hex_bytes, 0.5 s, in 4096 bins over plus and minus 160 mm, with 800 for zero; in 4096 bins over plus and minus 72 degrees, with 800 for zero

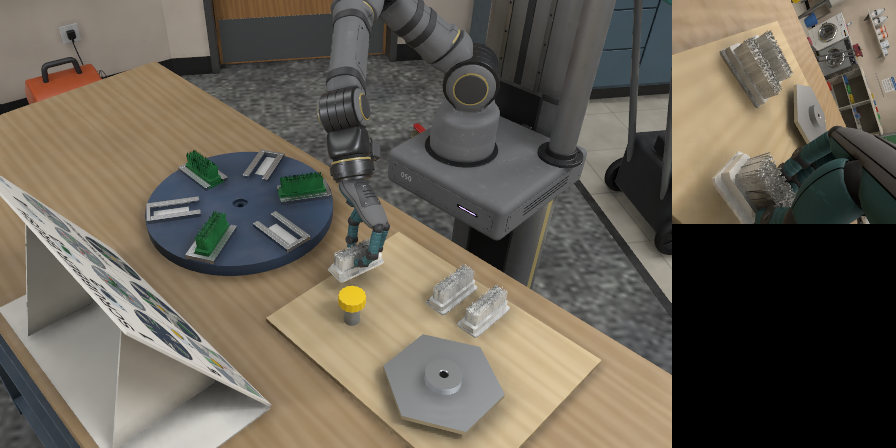R 33 664 736, -26 95 -18, 58 0 -82, 17, tips 12 22 104, 18 51 106, 2 52 105. Base. Camera 726, 0 63 77, 100 0 0

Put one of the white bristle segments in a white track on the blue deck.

63F2F876D8447FB8CDFAC800800800800800800800800800800800800
